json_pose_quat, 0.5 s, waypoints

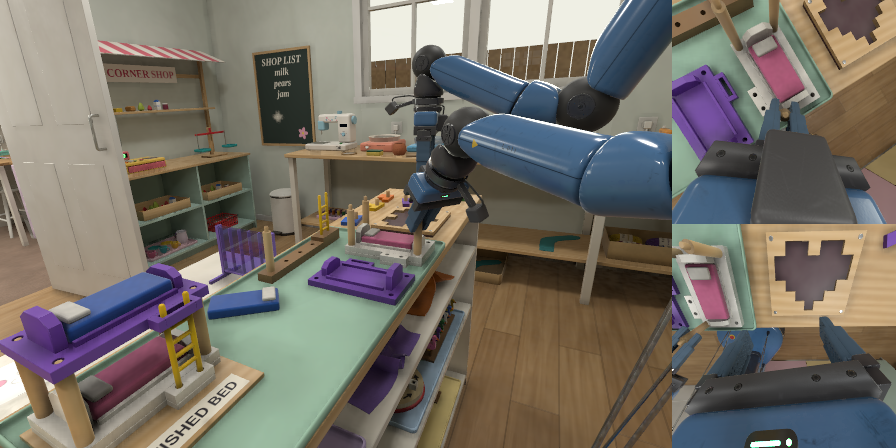R 539 -271 171, 1 1 -100, 24 -97 0, 94. L 479 -74 93, 48 -35 -81, -59 -81 0, 15. Camera 220 589 329, 53 -78 -32, -83 -55 -5
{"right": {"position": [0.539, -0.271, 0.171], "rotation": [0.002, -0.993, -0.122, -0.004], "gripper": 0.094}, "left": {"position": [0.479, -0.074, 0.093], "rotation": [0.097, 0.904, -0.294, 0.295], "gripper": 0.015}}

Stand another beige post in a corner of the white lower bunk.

{"left": {"position": [0.479, -0.074, 0.090], "gripper": 0.029}}
